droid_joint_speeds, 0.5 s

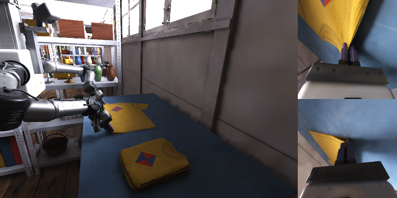R joints 78 75 -102 124 41 -55 -23, 474 -362 26, 57 0 -82, -82 0 -57, 4. L joints 81 29 -104 122 38 -83 11, 475 67 26, 57 -1 -82, -82 0 -57, 5. Torso joints 327. Base. Camera 399 -1081 437, 36 88 -31, 93 -37 3

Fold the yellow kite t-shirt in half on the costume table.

[0.00, 0.01, 0.01, 0.01, -0.01, 0.01, 0.00, 0.74, 0.01, 0.00, 0.00, 0.01, -0.01, -0.01, 0.01, 0.75, 0.000, 0.000, 0.000, 0.000]
